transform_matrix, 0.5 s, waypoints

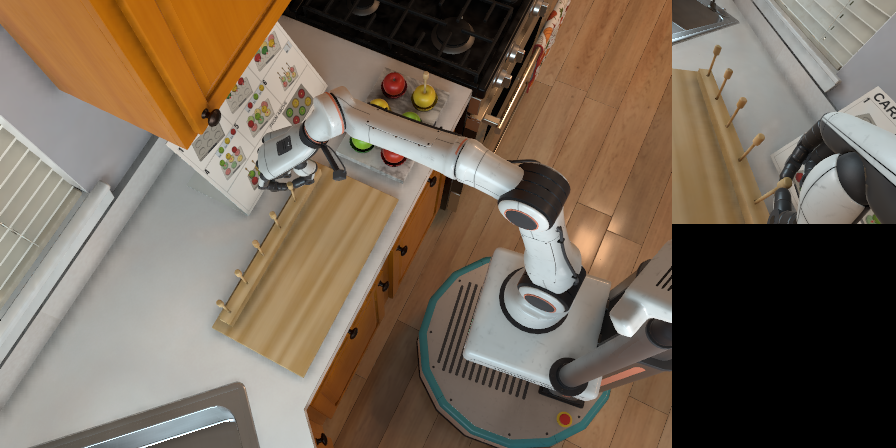R 688 -13 120, 1 1 -100, 87 49 1, 0, tips 24 49 154, 26 78 156, 9 61 96, -14 57 86, -30 57 77. Base. Camera 274 475 1460, 19 -30 -93, -93 -35 -8
matrix: -0.489 0.872 0.008 0.688 0.872 0.489 0.007 -0.013 0.003 0.011 -1.000 0.120; gripper: 0.000; thumb: 0.024 0.049 0.154; index: 0.026 0.078 0.156; middle: 0.009 0.061 0.096; ring: -0.014 0.057 0.086; little: -0.030 0.057 0.077
base: 0.000 0.000 0.000

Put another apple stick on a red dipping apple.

matrix: -0.490 0.872 0.005 0.684 0.872 0.490 0.007 -0.027 0.004 0.007 -1.000 0.167; thumb: 0.026 0.061 0.149; index: 0.028 0.067 0.150; middle: 0.009 0.062 0.090; ring: -0.015 0.059 0.080; little: -0.030 0.059 0.072
